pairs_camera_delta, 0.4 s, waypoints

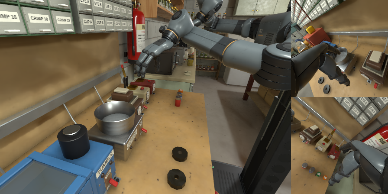R 229 -294 809, -1 90 43, -95 -14 27, 96, tips 17 -13 122, 29 106 124, 6 107 125, -18 107 121. L 11 -109 590, -19 84 51, 76 -20 62, 92, tips 17 7 124, 29 -101 125, 6 -101 125, -17 -101 121. Camera 420, 1 -90 -43

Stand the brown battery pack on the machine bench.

R: position x=+0 y=+0 z=+0 rotation rx=-0.1 ry=+0.0 rz=+0.0 | L: position x=-91 y=+25 z=+116 rotation rx=+5.3 ry=-25.6 rz=-8.1 grip=+1 thumb thumb_x=+0 thumb_y=+0 thumb_z=+0 index index_x=+0 index_y=+0 index_z=+0 middle middle_x=+0 middle_y=+0 middle_z=+0 ring ring_x=+0 ring_y=+0 ring_z=+0
